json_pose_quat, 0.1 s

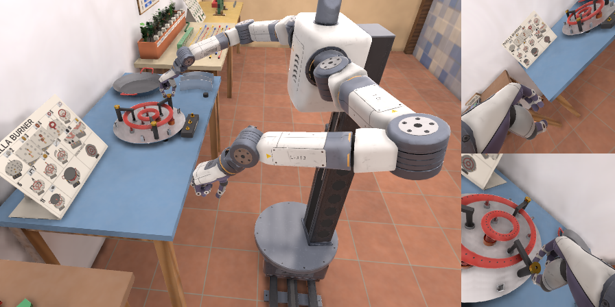R 660 -388 114, 0 0 -100, 99 -14 0, 9, tips 9 30 124, 20 63 125, 6 45 69, -10 42 61, -22 41 55. L 420 410 223, 0 -1 -100, -94 34 0, 25, tips 15 -27 124, 24 -67 126, 7 -67 126, -10 -40 66, -21 -40 60. Base. Camera 380 981 819, -2 -78 -63, -100 3 -1
{"right": {"position": [0.660, -0.388, 0.114], "rotation": [0.000, -0.753, -0.658, 0.001], "gripper": 0.009, "thumb": [0.009, 0.030, 0.124], "index": [0.020, 0.063, 0.125], "middle": [0.006, 0.045, 0.069], "ring": [-0.010, 0.042, 0.061], "little": [-0.022, 0.041, 0.055]}, "left": {"position": [0.420, 0.410, 0.223], "rotation": [0.004, 0.574, -0.819, 0.003], "gripper": 0.025, "thumb": [0.015, -0.027, 0.124], "index": [0.024, -0.067, 0.126], "middle": [0.007, -0.067, 0.126], "ring": [-0.010, -0.040, 0.066], "little": [-0.021, -0.040, 0.060]}, "base": [0.000, 0.000, 0.000]}

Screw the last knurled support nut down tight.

{"right": {"rotation": [0.000, -0.754, -0.657, 0.001], "gripper": 0.000, "thumb": [0.018, 0.040, 0.121], "index": [0.017, 0.054, 0.122], "middle": [0.006, 0.045, 0.068], "little": [-0.021, 0.041, 0.055]}, "left": {"thumb": [0.015, -0.026, 0.125], "little": [-0.022, -0.040, 0.059]}}
